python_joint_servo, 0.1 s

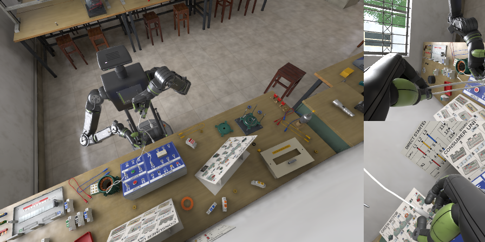R joints 32 39 -45 136 0 -46 139, 455 -17 1111, 34 94 1, 94 -34 0, 13, tips 18 27 106, 17 66 108, 6 43 74, -10 41 66, -21 39 60. L joints 111 15 -44 61 112 -99 -70, 468 18 1367, 47 -35 -81, 58 81 -1, 0, tips 13 -42 126, 17 -50 125, 6 -45 63, -10 -43 56, -22 -42 51. Torso joints 413. Base. Camera 941 30 2018, -48 19 -86, 43 90 -4
right.servo_j([0.567, 0.675, -0.777, 2.375, 0.008, -0.805, 2.423])
right.gripper.move(0.013)
right.move_thumb(0.018, 0.027, 0.106)
right.move_index(0.017, 0.066, 0.108)
right.move_middle(0.006, 0.043, 0.074)
right.move_ring(-0.010, 0.041, 0.066)
right.move_little(-0.021, 0.039, 0.060)
left.servo_j([1.941, 0.268, -0.772, 1.073, 1.959, -1.724, -1.223])
left.gripper.move(0.000)
left.move_thumb(0.013, -0.042, 0.126)
left.move_index(0.017, -0.050, 0.125)
left.move_middle(0.006, -0.045, 0.063)
left.move_ring(-0.010, -0.043, 0.056)
left.move_little(-0.022, -0.042, 0.051)
torso.move(0.413)
base.move(0.000, 0.000, 0.000)

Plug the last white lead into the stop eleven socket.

right.move_index(0.017, 0.066, 0.107)
right.move_middle(0.006, 0.044, 0.074)
left.move_thumb(0.017, -0.067, 0.116)
left.move_index(0.022, -0.028, 0.114)
left.move_little(-0.021, -0.042, 0.051)
